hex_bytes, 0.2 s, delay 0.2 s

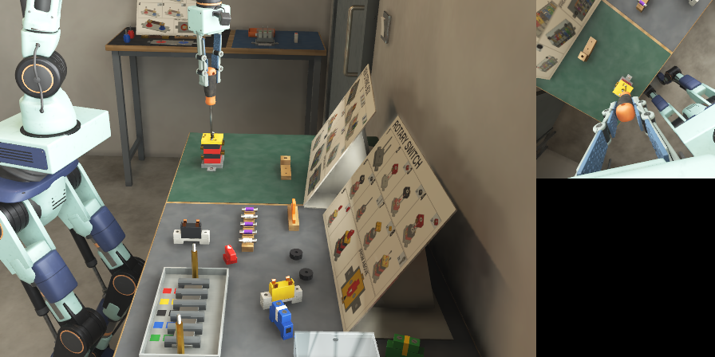R -145 416 1428, -1 100 3, -66 1 -75, 31. Base. Camera 681, 1 45 89, 100 -2 0

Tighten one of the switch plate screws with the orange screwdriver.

8057F280182F814DA7D74800800800
